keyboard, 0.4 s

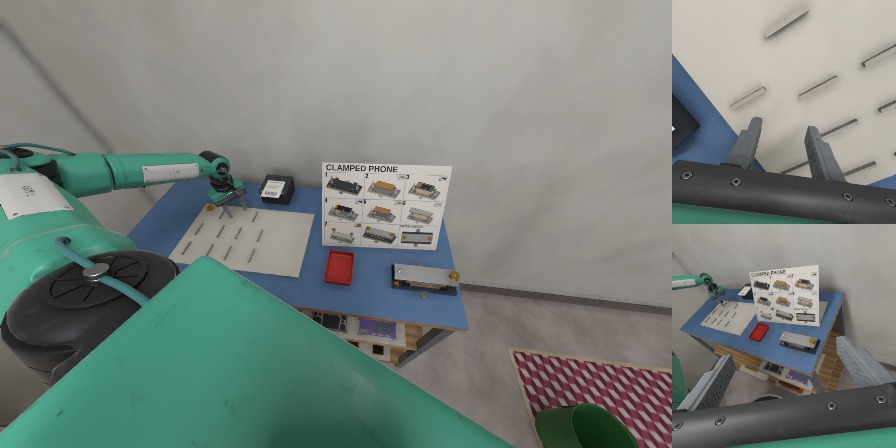R 514 186 4, -46 45 77, 89 18 42, 110. L -377 620 583, 0 100 1, -74 1 -68, 47. Base. Head 30 50. Camera 1559, 0 77 64, 100 0 0

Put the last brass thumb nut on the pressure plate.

L> a84 f6 w40 q5
